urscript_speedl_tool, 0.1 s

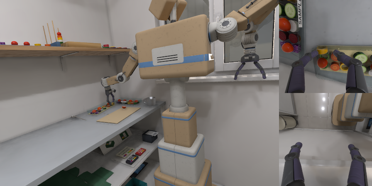R 686 154 944, 0 100 0, -82 0 58, 126, tips 0 -74 146, 0 74 147. L -325 335 1466, 8 98 18, -37 19 -91, 42, tips 0 30 146, 0 -29 147. Base. Camera 381, -2 18 98, 99 12 0

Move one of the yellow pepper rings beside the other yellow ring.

speedl(in_tool([0.000, 0.000, 0.000, 0.00, 0.00, 0.00]), a=5) # right
rq_move(0) # right
set_thumb([0.000, 0.000, 0.000]) # right
set_index([0.000, 0.000, 0.000]) # right
speedl(in_tool([-0.003, 0.007, 0.001, 0.00, 0.00, 0.00]), a=5) # left
rq_move(172) # left
set_thumb([0.000, 0.000, 0.000]) # left
set_index([0.000, 0.000, 0.000]) # left
set_base([0.000, 0.000, 0.00])
